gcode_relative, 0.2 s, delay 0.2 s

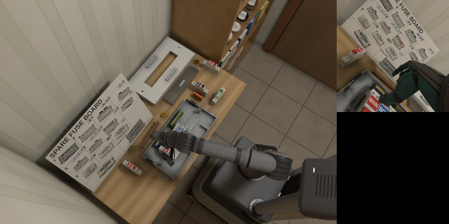R 444 223 133, -1 -2 -100, 100 1 -1, 39, tips 13 4 105, 13 74 105, 5 37 63. Base. Camera 249 482 1290, 19 -31 -93, -81 -58 3

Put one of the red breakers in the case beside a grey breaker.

G91 G1 X11.7 Y39.4 Z-7.8 A0.5 B-0.2 C0.3 S38.7
